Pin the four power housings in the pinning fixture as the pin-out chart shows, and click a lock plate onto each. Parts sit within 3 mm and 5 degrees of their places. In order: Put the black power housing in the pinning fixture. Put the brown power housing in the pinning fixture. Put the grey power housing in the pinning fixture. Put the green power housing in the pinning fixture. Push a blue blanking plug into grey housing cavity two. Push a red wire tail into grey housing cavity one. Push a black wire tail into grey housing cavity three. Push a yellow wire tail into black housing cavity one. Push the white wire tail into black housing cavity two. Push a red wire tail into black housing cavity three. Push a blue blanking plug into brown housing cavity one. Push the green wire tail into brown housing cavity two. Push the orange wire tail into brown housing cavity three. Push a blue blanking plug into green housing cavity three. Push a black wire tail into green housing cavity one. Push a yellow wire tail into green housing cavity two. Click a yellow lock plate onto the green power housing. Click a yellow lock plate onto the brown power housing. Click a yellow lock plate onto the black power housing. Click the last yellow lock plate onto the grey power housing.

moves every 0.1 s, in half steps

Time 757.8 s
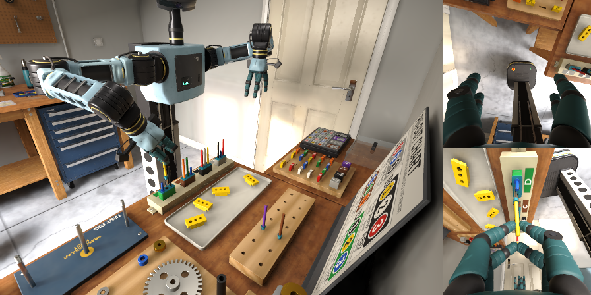C527 R462579394537582544423500563001t519492631i519509632m481505625r481495626e381529416 L538554493500600501451500413111t519566631i519434631m481434631r481566631e552516566

hold
R499500504
R500504502502500502500
R500508502503500505500
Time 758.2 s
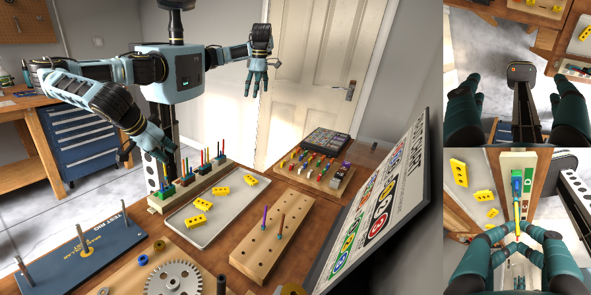C527 R462579394536582545423500563001t519492631i519509632m481505625r481495626e381529416 L538554493500600500451500413111t519566631i519434631m481434631r481566631e552516566

R500512502
R500514502503500505500
R500514502
R498514502
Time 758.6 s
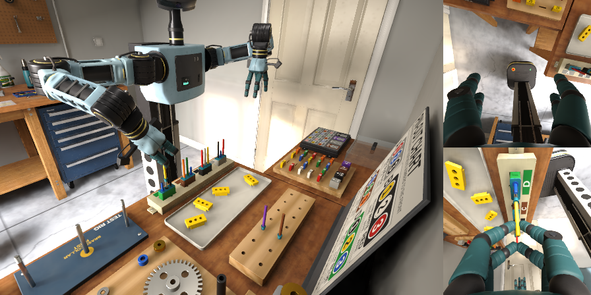C527 R462581394534582546423497563001t519492631i519509632m481505625r481495626e383529415 L538554493500600500451500413111t519566631i519434631m481434631r481566631e552516566

R498514502
R499514504
R499514504
R499514504
